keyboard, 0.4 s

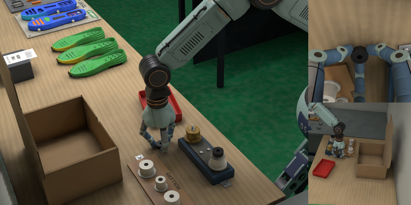R -36 861 1008, 1 100 0, 97 -1 -23, 24, tips 0 -20 146, 17 11 146, -16 9 146. Camera 876, -4 57 82, 100 7 0

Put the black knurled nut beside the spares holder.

> f1 z9 thumb 0 -15 4 index 18 10 7 middle -17 8 6
